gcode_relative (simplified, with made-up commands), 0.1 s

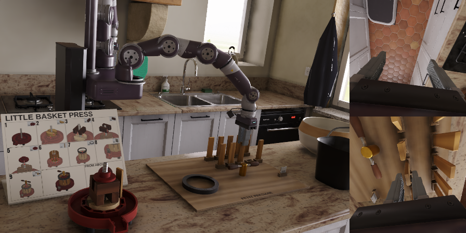R 539 -418 125, -1 0 -100, 1 100 0, 22. L 191 416 353, 0 0 -100, 0 100 0, 94. Base. Camera -546 -1574 623, 50 82 -26, 86 -50 10

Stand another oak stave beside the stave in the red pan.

T1 G91 G1 X0.0 Y0.0 Z0.0 A0.0 B0.0 C0.0 S0.0
